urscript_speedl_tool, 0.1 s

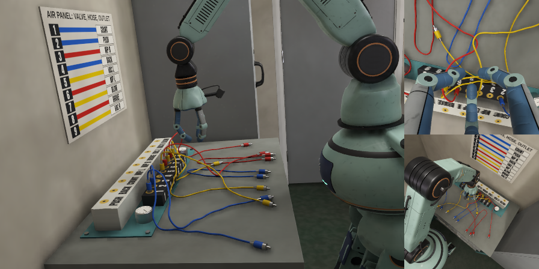R -49 282 1027, 5 100 7, -43 8 -90, 24, tips 0 -20 146, 17 10 146, -17 10 146. Base. Camera 1271, -3 26 96, 99 11 0

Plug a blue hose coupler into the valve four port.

speedl(in_tool([0.107, -0.065, 0.044, 0.15, 0.15, 1.48]), a=5)
rq_move(212)
set_thumb([0.000, 0.000, 0.000])
set_index([0.000, 0.000, 0.000])
set_middle([0.000, 0.000, 0.000])
set_base([0.000, 0.000, 0.00])
